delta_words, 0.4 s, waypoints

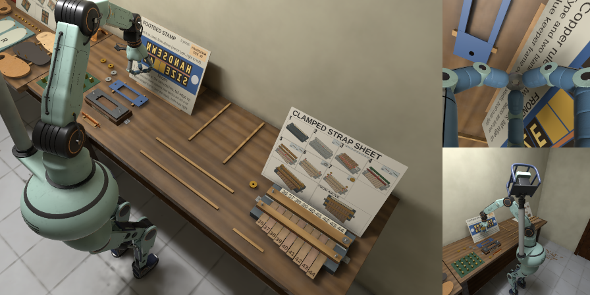R -361 1013 1225, 0 100 1, 69 -1 72, 18, tips 0 -18 132, 14 8 132, -15 8 132. Base. Camera 1954, 0 79 61, 100 0 0

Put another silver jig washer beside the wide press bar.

R right 97 down 4 near 103 tipaway 0 close 15t500502499i496499498m502498498 B500500500
